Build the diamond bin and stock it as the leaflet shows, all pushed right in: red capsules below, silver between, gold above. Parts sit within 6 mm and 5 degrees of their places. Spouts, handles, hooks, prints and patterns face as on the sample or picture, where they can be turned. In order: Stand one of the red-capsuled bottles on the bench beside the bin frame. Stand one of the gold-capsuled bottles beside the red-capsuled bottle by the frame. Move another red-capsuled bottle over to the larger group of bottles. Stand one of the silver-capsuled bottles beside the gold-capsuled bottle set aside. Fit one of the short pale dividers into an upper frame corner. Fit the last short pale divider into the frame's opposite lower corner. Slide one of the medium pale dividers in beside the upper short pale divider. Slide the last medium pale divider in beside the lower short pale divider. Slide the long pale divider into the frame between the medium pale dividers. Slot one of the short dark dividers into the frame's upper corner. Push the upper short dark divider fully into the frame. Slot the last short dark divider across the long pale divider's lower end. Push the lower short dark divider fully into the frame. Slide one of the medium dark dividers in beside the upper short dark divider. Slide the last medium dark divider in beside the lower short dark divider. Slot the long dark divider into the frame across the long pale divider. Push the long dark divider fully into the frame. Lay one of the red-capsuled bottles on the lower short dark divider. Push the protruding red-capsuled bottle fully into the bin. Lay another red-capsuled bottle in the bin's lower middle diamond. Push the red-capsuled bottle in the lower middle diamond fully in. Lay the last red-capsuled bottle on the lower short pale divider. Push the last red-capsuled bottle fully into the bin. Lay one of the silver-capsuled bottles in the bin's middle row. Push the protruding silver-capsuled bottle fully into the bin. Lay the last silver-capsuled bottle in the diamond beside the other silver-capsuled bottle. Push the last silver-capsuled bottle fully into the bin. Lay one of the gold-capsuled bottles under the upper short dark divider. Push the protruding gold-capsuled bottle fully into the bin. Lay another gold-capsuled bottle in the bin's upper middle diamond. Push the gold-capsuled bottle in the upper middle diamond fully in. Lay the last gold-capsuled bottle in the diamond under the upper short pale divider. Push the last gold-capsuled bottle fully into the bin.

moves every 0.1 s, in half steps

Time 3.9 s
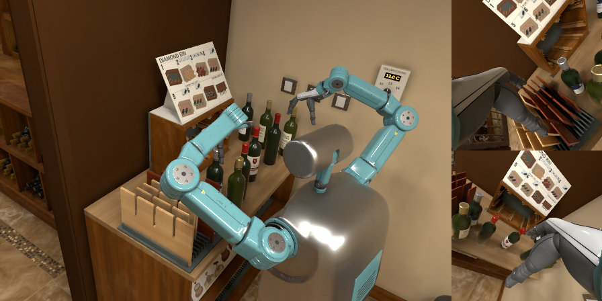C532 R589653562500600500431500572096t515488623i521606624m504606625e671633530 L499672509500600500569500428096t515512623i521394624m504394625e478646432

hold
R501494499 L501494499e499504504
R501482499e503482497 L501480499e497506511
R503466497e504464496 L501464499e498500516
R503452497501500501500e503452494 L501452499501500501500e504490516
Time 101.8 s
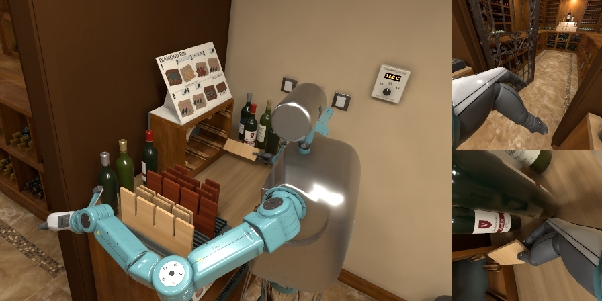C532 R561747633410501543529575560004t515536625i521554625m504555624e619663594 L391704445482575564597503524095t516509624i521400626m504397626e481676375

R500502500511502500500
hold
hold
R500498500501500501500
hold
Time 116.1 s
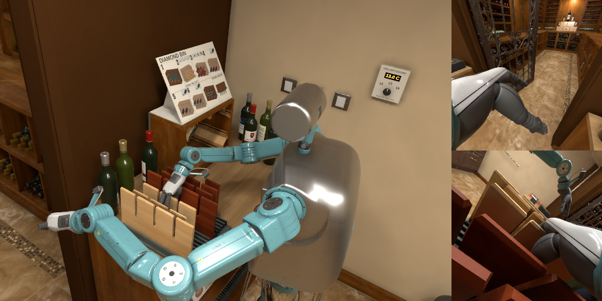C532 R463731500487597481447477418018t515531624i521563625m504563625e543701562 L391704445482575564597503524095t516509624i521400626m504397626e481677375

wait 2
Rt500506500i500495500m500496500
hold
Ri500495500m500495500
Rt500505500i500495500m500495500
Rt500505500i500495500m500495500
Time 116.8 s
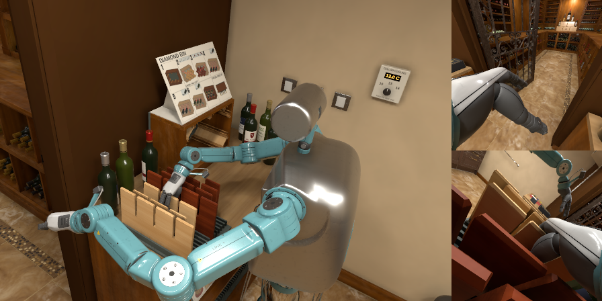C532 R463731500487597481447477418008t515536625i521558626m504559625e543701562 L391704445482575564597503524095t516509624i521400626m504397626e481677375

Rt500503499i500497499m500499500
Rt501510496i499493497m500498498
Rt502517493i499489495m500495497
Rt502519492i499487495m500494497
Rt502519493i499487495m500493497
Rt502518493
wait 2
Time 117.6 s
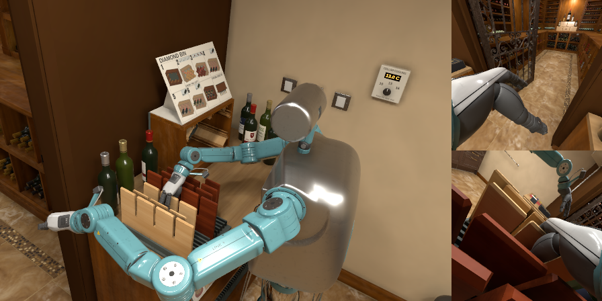C532 R463732500487597481447477418004t515538624i521557625m503558625e543701562 L391704445482575564597503524095t516509624i521400626m504397626e481677375

R500476500
R500450500
R500432500
R501424499499500499500
R501418499
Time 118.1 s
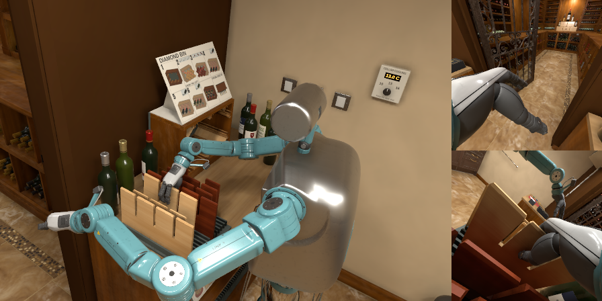C532 R463719500487597481447477418004t515538624i521557625m503557625e540696564 L391704445482575564597503524095t516509624i521400626m504397626e481677375

R500416500
R500410500
R499404501501500501500
R498406510503500509500
R497420523501502518500
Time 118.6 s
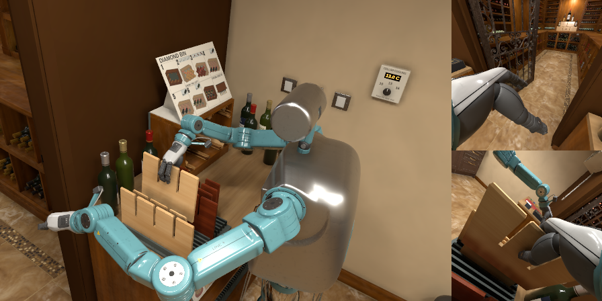C532 R463694501485597482448476418004t515538624i521557625m503557625e534685565 L391704445482575564597503524095t516509624i521400626m504397626e481677375

R501452535501504527500
R504484544501504535500
R509492544501506538500
R516484543500508537500
R522476540497508537500
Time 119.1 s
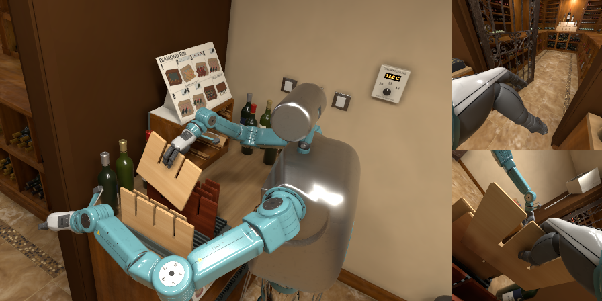C532 R463686512455588484453461421004t515538624i521557625m503557625e545689575 L391704445482575564597503524095t516509624i521400626m504397626e481677375

R525470540497506537500
R528466540497508537500e565516535
R529464539495508535500
R532460539494508537500
R533460537494508537500
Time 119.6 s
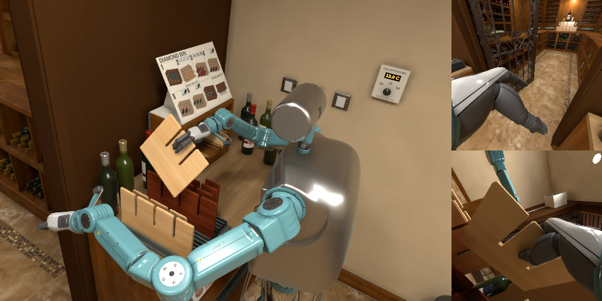C532 R470676522427566485464443426004t515538624i521557625m503557625e563694583 L391704445482575564597503524095t516509624i521400626m504397626e481677375

R533460537495508535500
R531458537495508535500
R531460537494508537500
R532462539494508537500
R535468541495510535500
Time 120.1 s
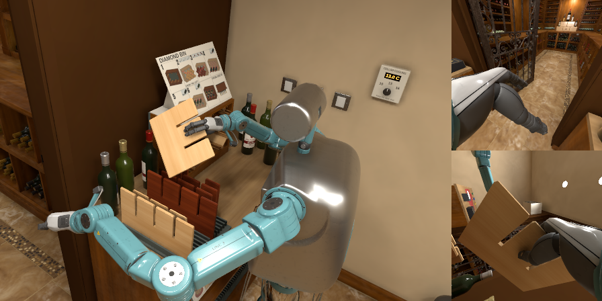C532 R478664533408537488480430431004t515538624i521557625m503557625e580697587 L391704445482575564597503524095t516509624i521400626m504397626e481677375

R539476543495512535500t501518493m501494497
R543490547498514535500
R547506551500516534500
R554528556501520533500
R559548560502522528500
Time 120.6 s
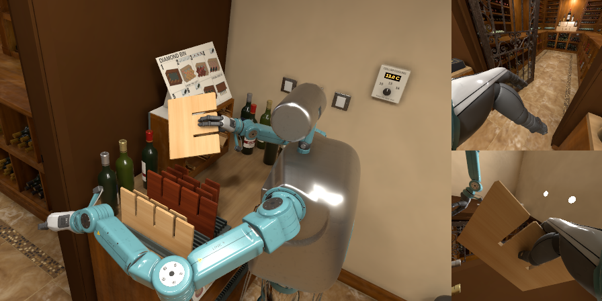C532 R490663547400507501494425434004t515538624i521557625m504557625e604696588 L391704445482575564597503524095t516509624i521400626m504397626e481677375

R559564557504522521500e592476486
R555574553505522514500e577480481
R552582550507522510500e564490477
R549586547507522507500e553500474
R549588547506522506500e543506472
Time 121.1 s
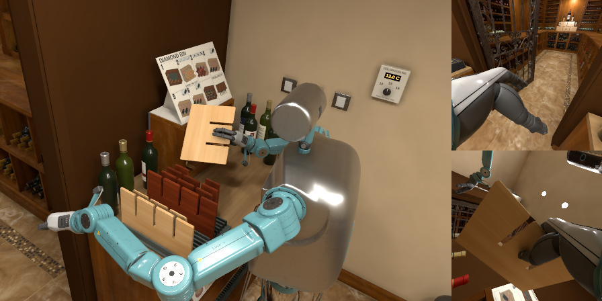C532 R505682562402493521491428432004t515538624i521557625m504557625e624691583 L391704445482575564597503524095t516509624i521400626m504397626e481677375

R549588547506522506500e536512471
R548588546506522506500e530520468
R548588546506522506500e523526466
R546588544504522504500e516530468
R540582544504520504500
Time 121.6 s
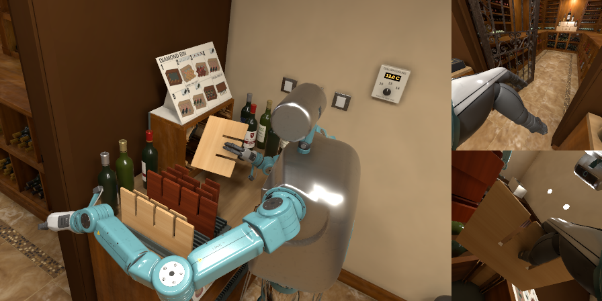C532 R519705575409486539481430431004t515538624i521557625m504558625e632696575 L391704445482575564597503524095t516509624i521400626m504397626e481677375

R519560540504516504500
R498536533503510503500
R493518518
R496506507
hold
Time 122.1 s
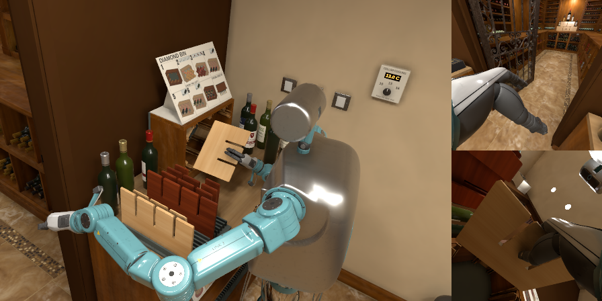C532 R520715582412483545477431431004t515538624i521557625m504558625e630701572 L391704445482575564597503524095t516509624i521400626m504397626e481677375

hold
hold
R491502506503504506500
R483504508506506509500
R477506508506506511500
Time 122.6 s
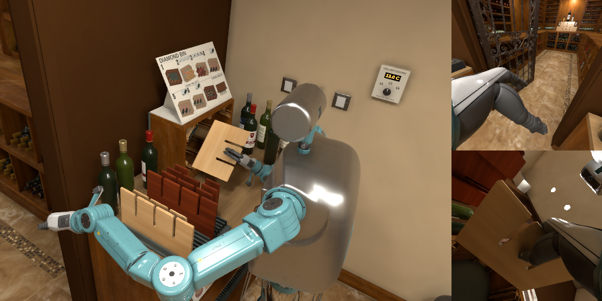C532 R519715583414480547478432430004t515538624i521557625m504558625e628704571 L391704445482575564597503524095t516509624i521400626m504397626e481677375

R479506507504506510500
R487502504503504506500
hold
hold
R500500500
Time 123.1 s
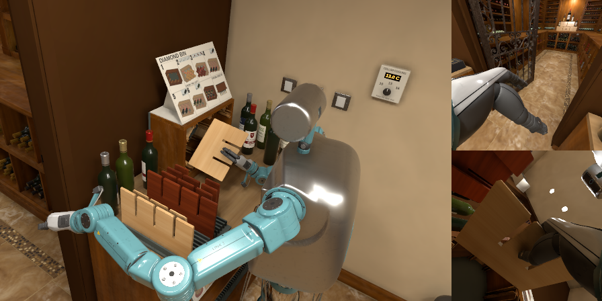C532 R516716584417475549479432429004t515538624i521557625m504558625e624709569 L391704445482575564597503524095t516509624i521400626m504397626e481677375

hold
hold
hold
R499498501
R494498503501500501500
R491498506
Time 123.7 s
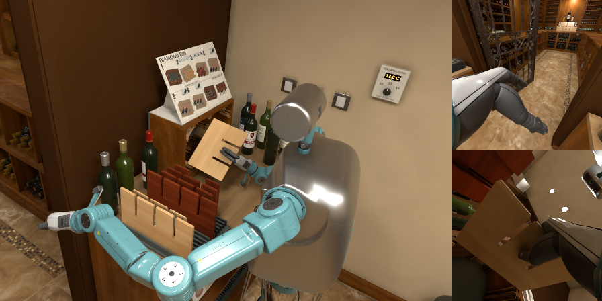C532 R515716585417474549479433429004t515538624i521557625m504558625e623709569 L391704445482575564597503524095t516509624i521400626m504397626e481677375

R491500506
R491500506
R491498506
R490498507
R490500507
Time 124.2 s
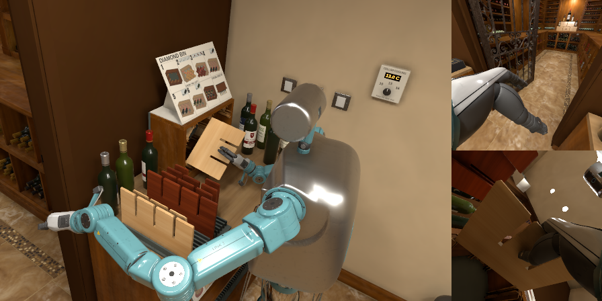C532 R513716586417474549479433429004t515538624i521557625m504558625e621710570 L391704445482575564597503524095t516509624i521400626m504397626e481677375

R490500504t500517494m500493497
R490504501
R490506498
R491502503
R493496507500498497500
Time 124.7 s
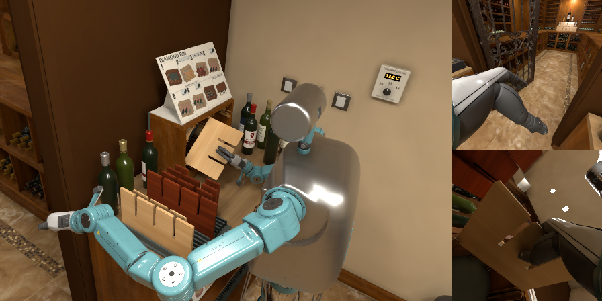C532 R510716587416474549479433429004t514538624i521556625m504557625e618711570 L391704445482575564597503524095t516509624i521400626m504397626e481677375

R496494510
R496494510497496497500
R496494510497496497500
R494492508499496499500
R494492508499496499500
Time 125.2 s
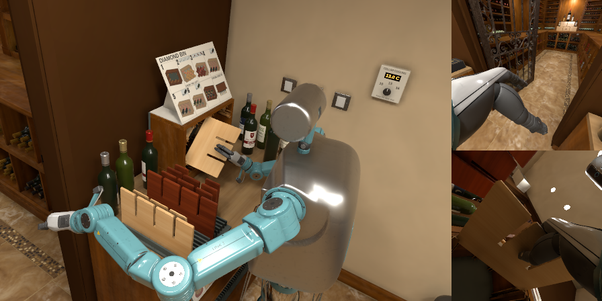C532 R509715589414478546480432430004t514538624i521556625m504557625e618709572 L391704445482575564597503524095t516509624i521400626m504397626e481677375

R497496506
hold
hold
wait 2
R483500511
R463500522499502499500
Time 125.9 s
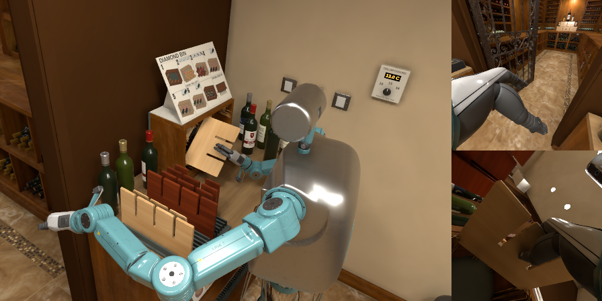C532 R507715591414478546480432430004t514538624i521556625m504557625e616709573 L391704445482575564597503524095t516509624i521400626m504397626e481677375

R450498532
R444500535
R443500536
R443500536
R443500539
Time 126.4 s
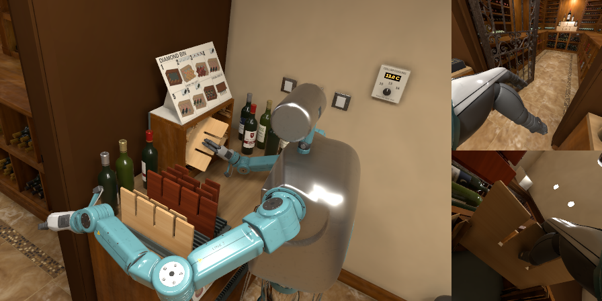C532 R493715600414479546479431430004t514538624i520556625m504557625e601712575 L391704445482575564597503524095t516509624i521400626m504397626e481677375

R442500540
R443498539
R442500537
R446500536
R449500533
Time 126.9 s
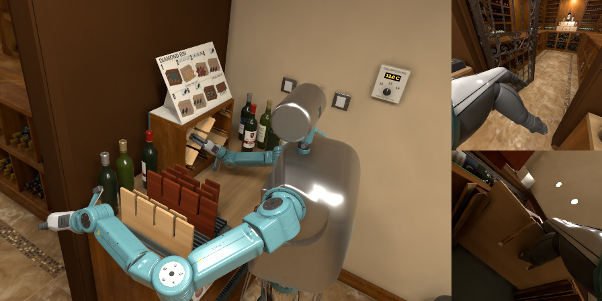C532 R477715610414479546479431430004t514538624i520556625m504557625e581711576 L391704445482575564597503524095t516509624i521400626m504397626e481677375

R461500526
R474500517
R489500508
hold
hold
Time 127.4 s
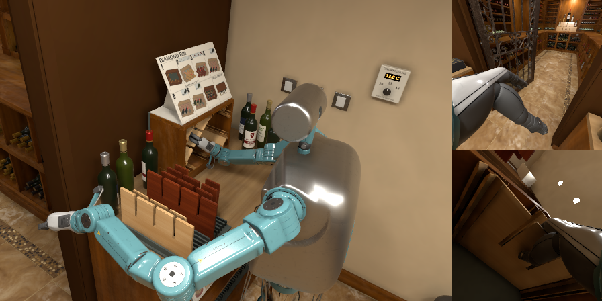C532 R471715614414479546479431430004t514538624i520556625m504557625e571709575 L391704445482575564597503524095t516509624i521400626m504397626e481677375

hold
R499500501
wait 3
Rt501511496i500493497m501496497
Rt500502500i500499500m500499500
Rt500499500i500501500m500501500
Rt500498500i500501500m500501500
Rt500498500i500502500m500502500
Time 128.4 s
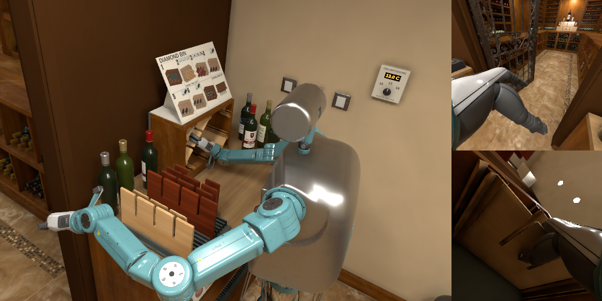C532 R471715614414479546479431430008t514536625i521558626m504559625e571709575 L391704445482575564597503524095t516509624i521400626m504397626e481677375

Rt500498500i500502500m500503500
Rt501494500i500505500m500505500
Rt501495500i500504500m500503500
hold
hold
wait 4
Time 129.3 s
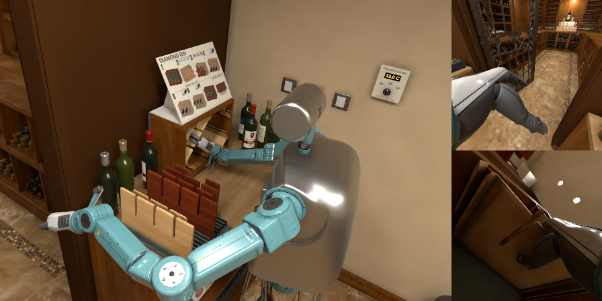C532 R471715614414479546479431430018t515530625i521563626m504563625e571709575 L391704445482575564597503524095t516509624i521400626m504397626e481677375

R509502494
R526500483
R547498471
R566498458
R570500454
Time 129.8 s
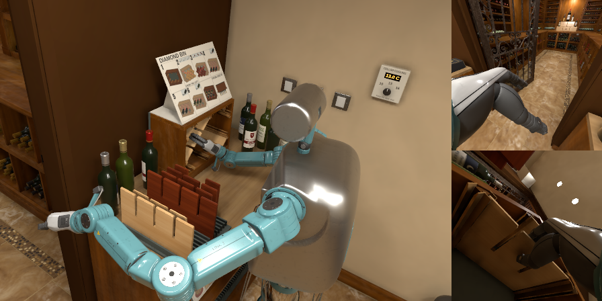C532 R480715608414480547479431430018t515530625i521563626m504563625e586712576 L391704445482575564597503524095t516509624i521400626m504397626e481677375

R558500460
R541498471
R520498486
R504500496
hold
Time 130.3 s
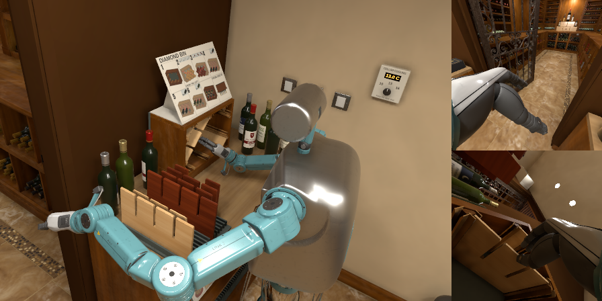C532 R490715602414479547479431430018t515530625i521563626m504563625e598713575 L391704445482575564597503524095t516509624i521400626m504397626e481677375

hold
hold
R519500485
R533500471499498496500
R520498458497490486500
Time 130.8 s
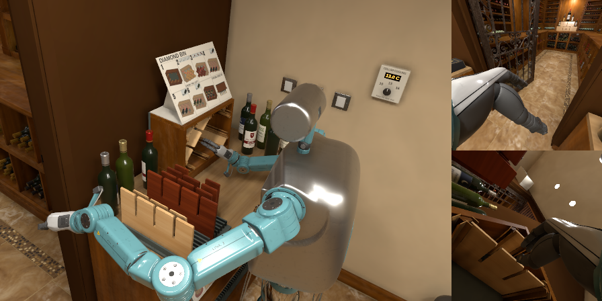C532 R494715598413482545478432430018t515530625i521563626m504563625e603713574 L391704445482575564597503524095t516509624i521400626m504397626e481677375

R495496452495484477500
R475496452493482470500
R464496454493482467500
R458492451493480467500
R458490449495480469500
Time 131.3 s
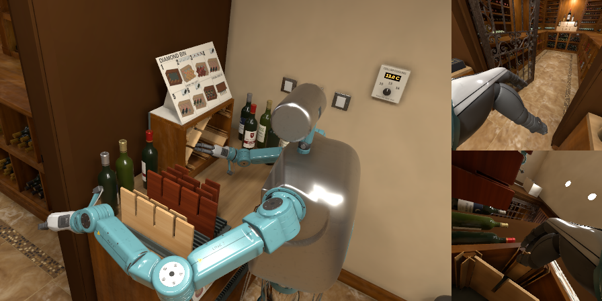C532 R485714584405510530471435430018t515530625i521563626m504563625e607705581 L391704445482575564597503524095t516509624i521400626m504397626e481677375

R458488443495482469500
R457484436495482469500
R457480427496482467500
R457476422498482466500
R457472416498484466500
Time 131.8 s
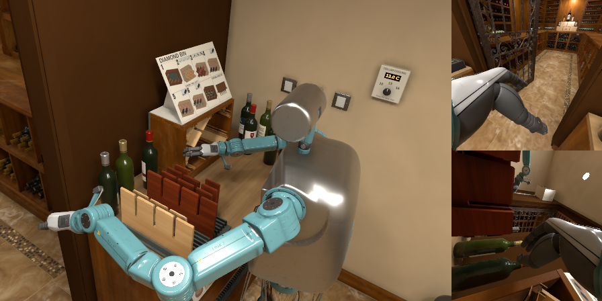C532 R474710564409539514464442427018t515530625i521563626m504563625e597696589 L391704445482575564597503524095t516509624i521400626m504397626e481677375

R457468410499484467500
R460468405499486467500
R463468405499488470500e412446513
R467470403498486469500e408448503
R470472403498486466500
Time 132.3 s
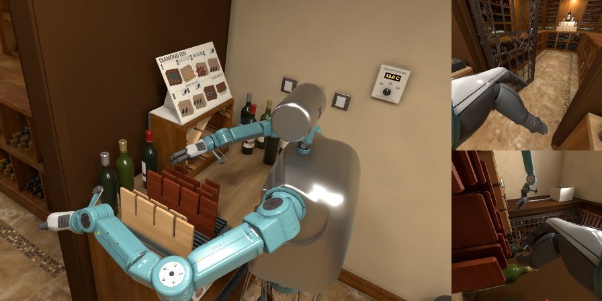C532 R464703538424564503457453423018t515530625i521563626m504563625e574682593 L391704445482575564597503524095t516509624i521400626m504397626e481677375

R473478406496486465500
R474482411496488465500
R477486416493490465500
R480490419492490466500
R484492423492490466500
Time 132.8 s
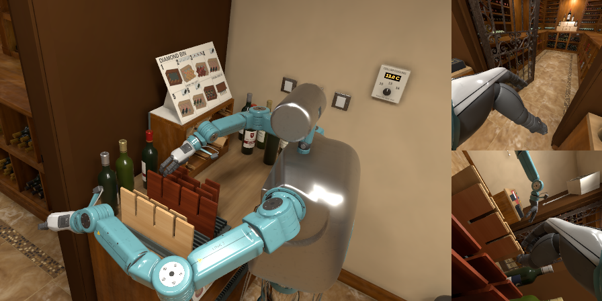C532 R459701514449586493452465420018t515530625i521563626m504563625e550670586 L391704445482575564597503524095t516509624i521400626m504397626e481677375

R487494426491492465500
R488498428491492465500
R487502429491492465500
R487510432492492466500
R489520438492494469500
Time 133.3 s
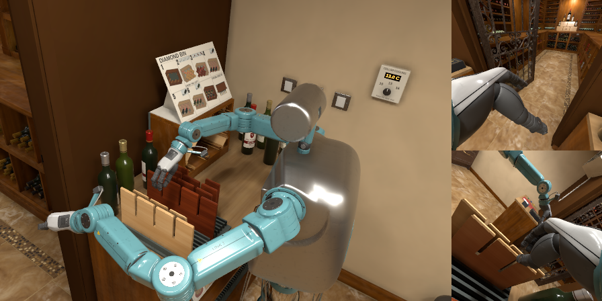C532 R457702495480597483448475418018t515530625i521563626m504563625e533666571 L391704445482575564597503524095t516509624i521400626m504397626e481677375

R493532456493496479500
R495540477496498490500
R499528493
hold
hold
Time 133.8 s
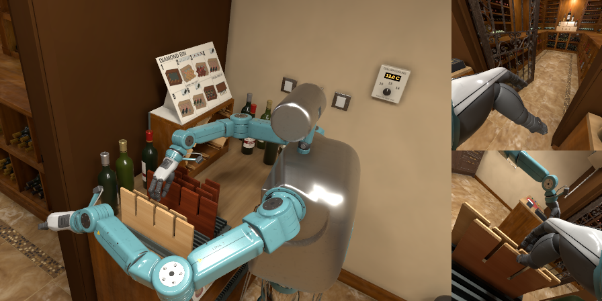C532 R457708490488597481447477418018t515530625i521563626m504563625e529670565 L391704445482575564597503524095t516509624i521400626m504397626e481677375

R500500500
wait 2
R500516500
R500530500501500501500
R501532501e504510501
R503526503e503506503
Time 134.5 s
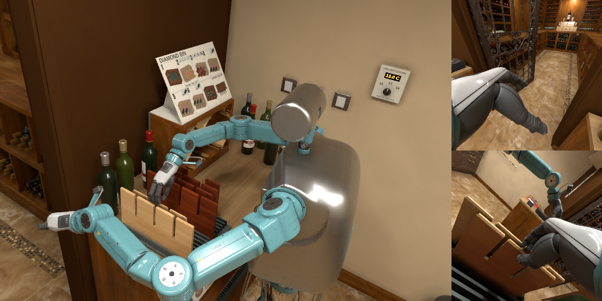C532 R457713490487597481447477418018t515530625i521563626m504563625e529672565 L391704445482575564597503524095t516509624i521400626m504397626e481677375

R504524507
R506526511
R506530511
R506534509
R504540504
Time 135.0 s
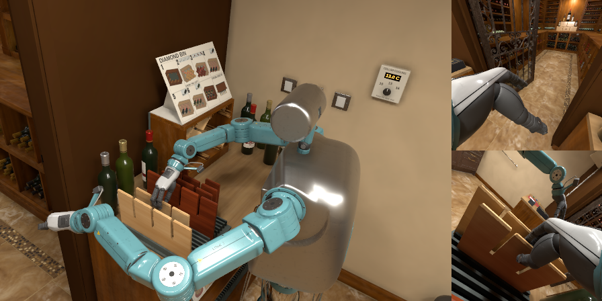C532 R458721492487597481447477418018t515530625i521563626m504563625e531676566 L391704445482575564597503524095t516509624i521400626m504397626e481677375

R500544500
R499546499
R499540499
R500524500
R500508500
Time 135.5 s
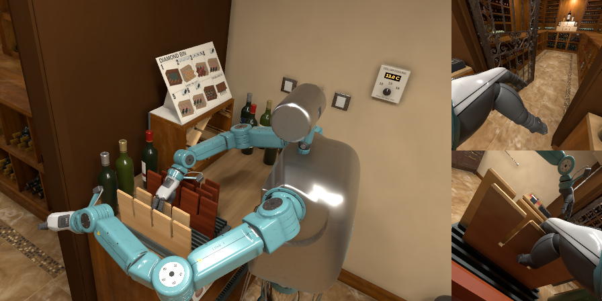C532 R458731492487597481447477418018t515530625i521563626m504563625e532682564 L391704445482575564597503524095t516509624i521400626m504397626e481677375

hold
hold
Rt500506500i500494500m500495500
hold
R500500500t500506500i500494500m500495500
Rt500505500i500493500m500495500
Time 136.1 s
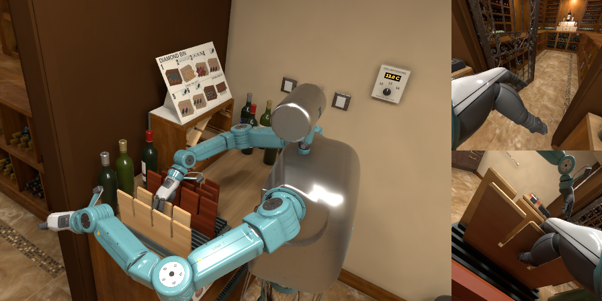C532 R458731492487597481447477418009t515535625i521558626m504559625e532682564 L391704445482575564597503524095t516509624i521400626m504397626e481677375

Ri500494500m500495500
Rt501504498i500496498m501499499
Rt501511496i500493496m501497498
Rt502519493i499489495m501495497
Rt502520492i499486494m500494497
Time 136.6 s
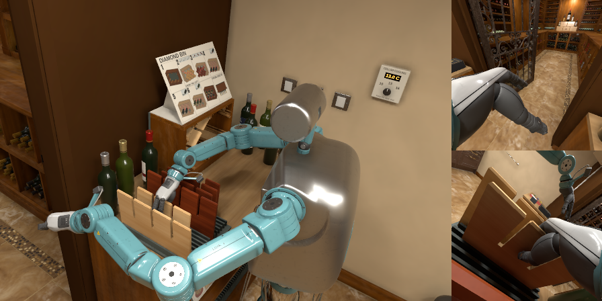C532 R458732492487597481447477418004t515538624i521556626m504557625e532682564 L391704445482575564597503524095t516509624i521400626m504397626e481677375

Rm500493497
hold
Rt502518493
hold
R500486500
R500464500
R500440500e494462511
R500426500e494456511
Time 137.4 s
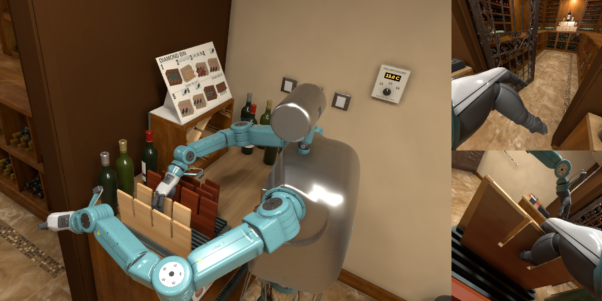C532 R458725492487597481447477418004t515538624i521556625m504557625e532678566 L391704445482575564597503524095t516509624i521400626m504397626e481677375

R500420500e494456508
R501420499e493458507
R500414500499500499500e494456506
R500406500e496454504
R500398500e496448501
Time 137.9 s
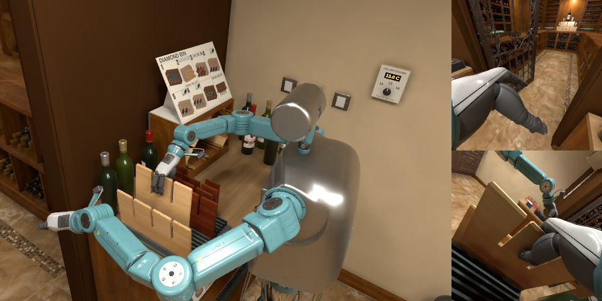C532 R458702492488597481447477418004t515538624i521556625m504557625e530666568 L391704445482575564597503524095t516509624i521400626m504397626e481677375

R500394500e490440496
R500388500
R501388501
R507392513506496500500
R515402533513492502500
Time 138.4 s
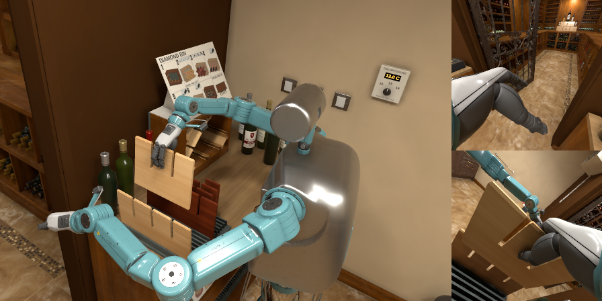C532 R459673493488598482448479417004t515538624i521556625m504557625e529651566 L391704445482575564597503524095t516509624i521400626m504397626e481677375

R528424554520488503500e517448512
R539456574525484503500e528458526
R546484587530480505500e538476539
R551502590530476505500e540490544
R554520590527474505500e543506547
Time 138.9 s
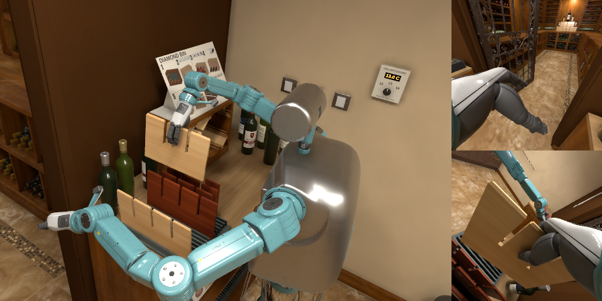C532 R469663514485599503463497407004t515538624i521556625m504557625e536642574 L391704445482575564597503524095t516509624i521400626m504397626e481677375

R554530587525472506500e549514550
R557540584523470506500e550518549
R557546581521470505500
R557552578520470506500
R557556576518468507500
